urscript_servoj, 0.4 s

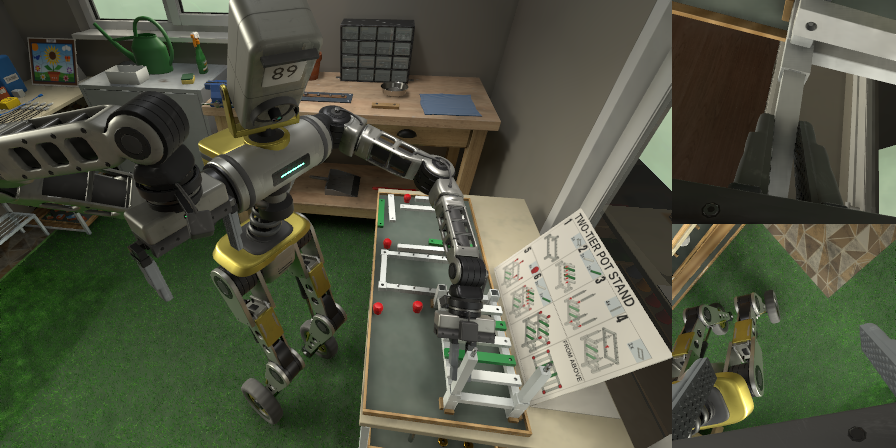R joints 20 128 15 117 -39 102 -149, 247 -319 474, 0 0 -100, 0 -100 0, 110. L joints 74 17 -89 68 86 -37 -12, 594 -43 141, 36 -60 -71, 85 52 -1, 16. Torso joints 439. Base. Camera 612 -463 844, -48 59 -66, 78 62 -1
servoj([0.3568, 2.2426, 0.2705, 2.0443, -0.6776, 1.7797, -2.5993]) # right
rq_move(0) # right
servoj([1.2890, 0.3052, -1.5599, 1.1897, 1.4981, -0.6372, -0.2065]) # left
rq_move(217) # left
set_torso([0.439])
set_base([0.000, 0.000, 0.0000])

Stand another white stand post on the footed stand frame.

servoj([1.2750, 0.3020, -1.5598, 1.1778, 1.4964, -0.6289, -0.2183]) # left
rq_move(254) # left
set_base([0.000, 0.000, -0.0004])
